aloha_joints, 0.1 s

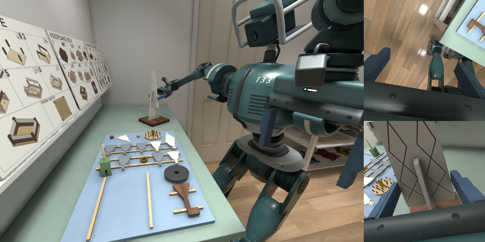R joints 69 120 -108 67 15 74 -115, 221 -687 961, 90 31 -29, 33 -94 0, 86. L joints 104 70 -71 121 -67 115 -124, 332 301 1072, 0 0 -100, 0 -100 0, 110. Torso joints 336. Base. Camera 612 413 1209, -46 -82 -34, -88 48 4
[1.818, 1.229, -1.235, 2.107, -1.178, 2.001, -2.157, 1.00, 1.208, 2.092, -1.887, 1.170, 0.264, 1.288, -2.006, 0.78, 0.336, 0.000, 0.000, 0.000]

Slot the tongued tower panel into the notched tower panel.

[1.818, 1.228, -1.235, 2.107, -1.178, 2.001, -2.157, 1.00, 1.244, 2.069, -1.948, 1.150, 0.277, 1.289, -2.040, 0.69, 0.336, 0.000, 0.000, 0.000]
